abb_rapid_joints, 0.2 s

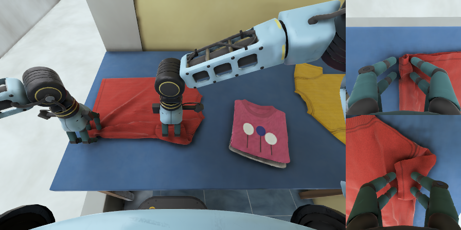R joints 115 11 -119 107 109 -62 -95, 377 6 27, 0 0 -100, -100 0 0, 29, tips 18 -23 131, 19 23 131, -19 23 131, -19 -23 131. L joints 113 78 -121 132 -93 80 52, 356 280 21, 0 0 -100, 100 -1 0, 28, tips 19 23 131, 19 -22 131, -19 -22 131, -19 23 131. Torso joints 590. Base. Head 0 56. Camera 124 2 478, 56 0 -83, 0 -100 0
T_ROB_R: MoveAbsJ [115.2,11.1,-118.8,107.2,109.2,-61.7,-95.2], vmax, fine, tool0;
T_ROB_R: g_MoveTo 29.3;
T_ROB_R: Set_thumb [18.3,-22.6,131.2];
T_ROB_R: Set_index [18.6,23.0,131.1];
T_ROB_R: Set_middle [-18.6,22.7,131.2];
T_ROB_R: Set_ring [-18.6,-22.8,131.1];
T_ROB_L: MoveAbsJ [112.7,78.2,-121.3,131.7,-92.6,80.3,52.2], vmax, fine, tool0;
T_ROB_L: g_MoveTo 28.3;
T_ROB_L: Set_thumb [18.6,22.5,130.7];
T_ROB_L: Set_index [18.6,-22.0,130.6];
T_ROB_L: Set_middle [-18.6,-22.4,130.8];
T_ROB_L: Set_ring [-18.6,22.5,130.8];
Set_torso [590.4];
Set_base [0.0,0.0,0.0];
Set_head [0.0,56.1];

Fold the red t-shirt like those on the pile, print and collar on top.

T_ROB_R: MoveAbsJ [115.6,10.6,-119.7,107.0,109.5,-60.7,-95.4], vmax, fine, tool0;
T_ROB_R: g_MoveTo 29.5;
T_ROB_R: Set_index [18.6,23.1,131.1];
T_ROB_R: Set_middle [-18.6,22.8,131.2];
T_ROB_R: Set_ring [-18.6,-22.6,131.1];
T_ROB_L: MoveAbsJ [112.4,78.3,-121.5,131.7,-93.1,79.9,52.2], vmax, fine, tool0;
T_ROB_L: g_MoveTo 28.5;
T_ROB_L: Set_thumb [18.6,21.8,130.7];
T_ROB_L: Set_index [18.6,-21.8,130.7];
T_ROB_L: Set_middle [-18.6,-22.1,130.6];
T_ROB_L: Set_ring [-18.6,22.0,130.6];
Set_base [-0.2,0.0,0.0];
